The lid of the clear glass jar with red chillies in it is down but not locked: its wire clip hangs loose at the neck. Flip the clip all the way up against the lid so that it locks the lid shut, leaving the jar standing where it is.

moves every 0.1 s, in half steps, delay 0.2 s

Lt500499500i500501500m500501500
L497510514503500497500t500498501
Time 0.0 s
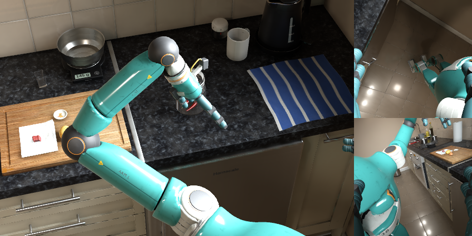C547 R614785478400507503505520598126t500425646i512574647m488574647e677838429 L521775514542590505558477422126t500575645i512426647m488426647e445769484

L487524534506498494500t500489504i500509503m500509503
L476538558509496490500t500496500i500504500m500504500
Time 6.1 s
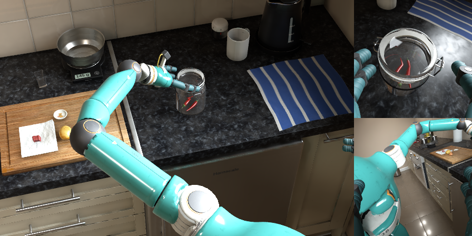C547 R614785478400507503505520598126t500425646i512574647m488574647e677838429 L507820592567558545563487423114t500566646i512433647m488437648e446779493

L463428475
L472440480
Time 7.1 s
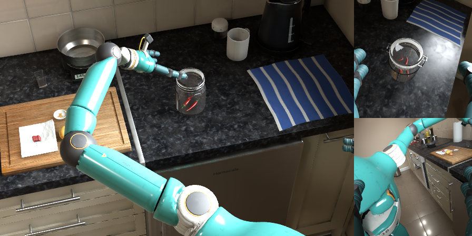C547 R614785478400507503505520598126t500425646i512574647m488574647e677838429 L497799585568558545563487423123t500571646i512431647m488430647e442779486

hold
hold
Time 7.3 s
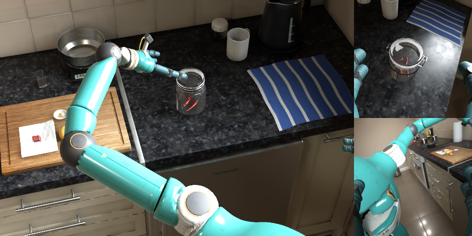C547 R614785478400507503505520598126t500425646i512574647m488574647e677838429 L497799585568558545563487423123t500571646i512431647m488430647e442779486

hold
hold
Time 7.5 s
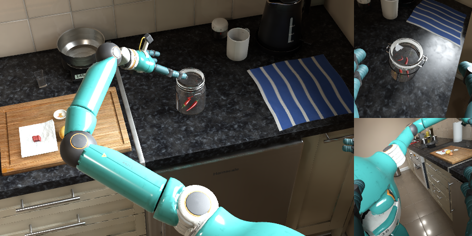C547 R614785478400507503505520598126t500425646i512574647m488574647e677838429 L497799585568558545562487423123t500571646i512431647m488430647e442779486

hold
hold
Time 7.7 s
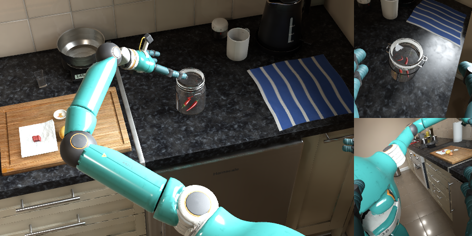C547 R614785478400507503505520598126t500425646i512574647m488574647e677838429 L497799585568558545562487423123t500571646i512431647m488430647e442779486

done
